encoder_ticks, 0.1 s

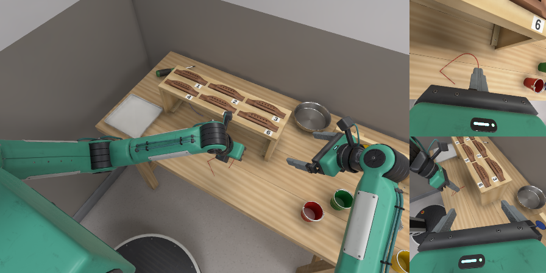R joints 27 42 -9 95 86 -86 123, 621 -329 255, 26 69 -68, 96 -29 7, 110. L joints 35 -4 -55 87 15 -87 61, 577 -139 111, 38 -20 -90, 1 -98 21, 0. Torso joints 755. Camera 183 -281 871, 45 30 -84, 52 -86 -3
2356,2531,1949,3124,3023,1069,3444,110,2452,2006,1419,3034,2214,1055,2746,0,755

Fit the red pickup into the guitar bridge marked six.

2356,2531,1949,3124,3023,1069,3444,110,2452,2006,1419,3034,2214,1055,2746,0,755
